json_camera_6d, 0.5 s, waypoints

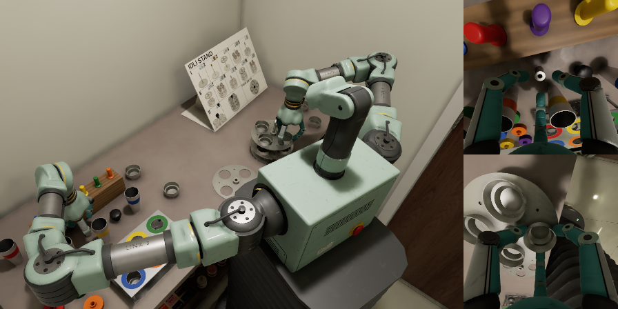R 204 -67 1275, -4 69 72, 48 65 -60, 48, tips 0 -33 146, 27 16 147, -29 16 146. L -452 207 1027, -5 61 79, 37 -72 59, 43, tips 0 30 147, 25 -15 146, -25 -15 146. Base. Camera 969, 4 -69 -72
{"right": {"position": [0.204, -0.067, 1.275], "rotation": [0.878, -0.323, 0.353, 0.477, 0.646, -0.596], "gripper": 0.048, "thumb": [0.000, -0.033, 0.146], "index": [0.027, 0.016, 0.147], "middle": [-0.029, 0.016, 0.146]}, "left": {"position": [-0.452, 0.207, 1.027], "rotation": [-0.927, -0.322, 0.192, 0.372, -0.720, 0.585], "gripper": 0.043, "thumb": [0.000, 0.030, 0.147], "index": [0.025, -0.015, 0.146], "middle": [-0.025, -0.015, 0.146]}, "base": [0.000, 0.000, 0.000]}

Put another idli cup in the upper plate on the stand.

{"right": {"position": [0.204, -0.065, 1.278], "rotation": [0.879, -0.318, 0.356, 0.476, 0.649, -0.593], "gripper": 0.033, "thumb": [0.000, -0.029, 0.145], "index": [0.022, 0.013, 0.145], "middle": [-0.024, 0.013, 0.145]}, "left": {"position": [-0.453, 0.220, 1.040], "rotation": [-0.927, -0.322, 0.192, 0.372, -0.721, 0.585], "gripper": 0.035, "thumb": [0.000, 0.024, 0.146], "index": [0.022, -0.013, 0.146], "middle": [-0.022, -0.013, 0.146]}, "base": [0.000, 0.000, 0.000]}
